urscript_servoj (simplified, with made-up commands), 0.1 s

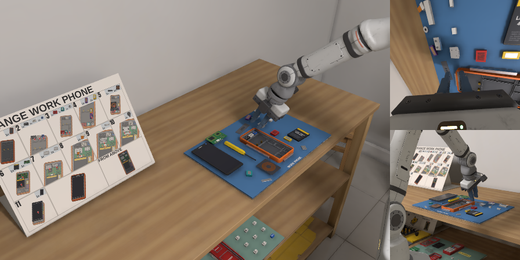R joints 12 22 110 13 24 85, 627 -99 49, 41 1 -91, -87 30 -39, 22. Torso joints 347. Camera 306 948 775, 39 -72 -58, -88 -47 0
servoj([0.2088, 0.3871, 1.9215, 0.2238, 0.4249, 1.4776])
rq_move(204)
set_torso([0.347])

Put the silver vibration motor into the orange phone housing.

servoj([0.2549, 0.4803, 1.7310, 0.0835, 0.6503, 1.6445])
